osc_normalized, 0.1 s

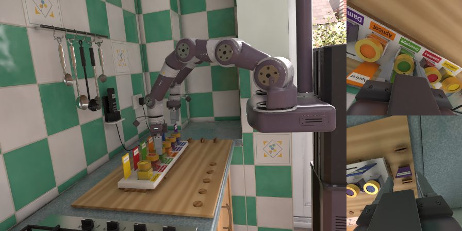R 571 -361 146, 8 0 -100, -1 -100 0, 64. L 535 29 97, 0 0 -100, -29 96 0, 52. Base. Camera 122 1064 443, 30 -94 -18, -95 -29 -10

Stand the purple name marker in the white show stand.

[0.000, 0.000, 0.000, 0.000, 0.000, 0.000, -0.35, 0.001, 0.002, -0.002, 0.001, -0.007, -0.007, 0.14, 0.000, 0.000, 0.000]
